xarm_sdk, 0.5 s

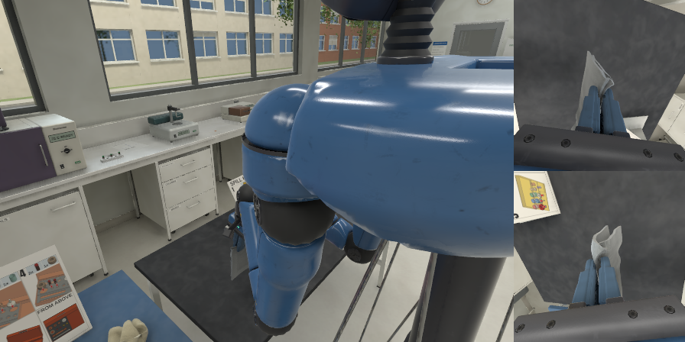R 472 -197 223, 28 -1 -96, -96 0 -28, 8. L 470 -18 222, 29 -1 -96, 96 0 29, 7. Base. Camera -126 516 832, 63 -67 -39, -74 -67 -3
right.set_servo_cartesian([472.4, -196.9, 223.1, -163.5, -0.4, -90.2])
right.set_gripper_position(68)
left.set_servo_cartesian([470.3, -17.6, 221.6, 163.0, 0.4, 89.6])
left.set_gripper_position(67)
base.move(0.0, 0.0, 0.0)

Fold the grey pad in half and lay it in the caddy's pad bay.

right.set_servo_cartesian([472.5, -201.1, 222.3, -163.3, -0.1, -90.2])
right.set_gripper_position(57)
left.set_servo_cartesian([470.4, -21.5, 221.6, 162.8, 0.0, 89.7])
left.set_gripper_position(48)
base.move(-1.0, -109.5, 0.1)
